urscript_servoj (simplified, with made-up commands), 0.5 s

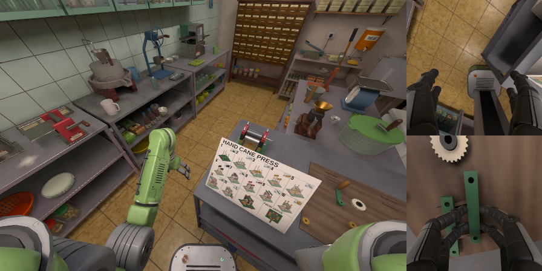R joints 84 53 20 16 35 -108 -1, 146 -805 25, 0 0 -100, 67 -75 0, 17, tips 18 -18 146, 18 15 147, -18 17 147, -18 -16 147. L joints -8 -36 96 54 117 151 -145, 435 148 88, 0 0 -100, 0 -100 0, 126, tips 18 74 147, 18 -74 147, -18 -74 147, -18 74 147. Torso joints 671. Base. Camera 112 -2 699, 69 1 -72, 1 -100 0
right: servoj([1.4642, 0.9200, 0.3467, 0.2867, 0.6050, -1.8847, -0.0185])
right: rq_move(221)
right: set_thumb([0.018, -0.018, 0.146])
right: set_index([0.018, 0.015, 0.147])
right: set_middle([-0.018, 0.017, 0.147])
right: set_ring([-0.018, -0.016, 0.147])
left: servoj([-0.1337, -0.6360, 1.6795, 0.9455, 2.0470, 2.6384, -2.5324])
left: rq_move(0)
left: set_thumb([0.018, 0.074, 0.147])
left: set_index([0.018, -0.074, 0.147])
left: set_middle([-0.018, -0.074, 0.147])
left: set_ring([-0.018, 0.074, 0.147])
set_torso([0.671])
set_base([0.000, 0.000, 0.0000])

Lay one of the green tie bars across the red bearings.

right: servoj([1.4647, 0.9012, 0.3899, 0.2837, 0.6203, -1.9145, -0.0043])
right: rq_move(255)
right: set_thumb([0.018, 0.016, 0.126])
right: set_index([0.018, -0.030, 0.114])
right: set_middle([-0.018, -0.028, 0.116])
right: set_ring([-0.018, 0.029, 0.115])
left: servoj([-0.1324, -0.6367, 1.6793, 0.9464, 2.0478, 2.6380, -2.5331])
set_base([0.000, 0.000, 0.0002])
